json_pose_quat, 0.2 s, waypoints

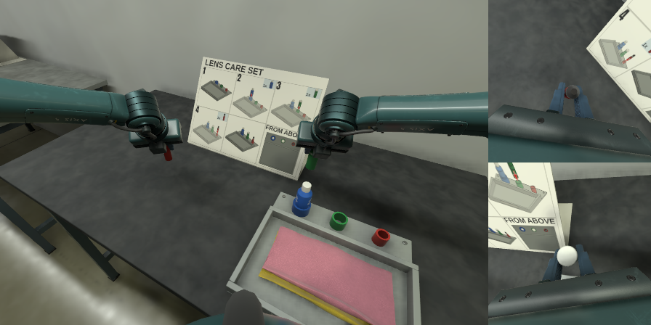R 579 -185 135, 57 -11 -82, -20 -98 -1, 27. L 616 216 120, 57 12 -82, 20 -98 0, 18. Base. Head 0 41. Camera 114 0 497, 75 0 -66, 0 -100 0
{"right": {"position": [0.579, -0.185, 0.135], "rotation": [0.024, 0.948, -0.100, 0.302], "gripper": 0.027}, "left": {"position": [0.616, 0.216, 0.120], "rotation": [0.032, -0.948, -0.094, -0.301], "gripper": 0.018}, "base": [0.000, 0.000, 0.000], "head": [-0.001, 0.715]}

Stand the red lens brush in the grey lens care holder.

{"right": {"gripper": 0.000}, "left": {"position": [0.588, 0.232, 0.125], "rotation": [0.034, -0.949, -0.096, -0.298], "gripper": 0.000}}
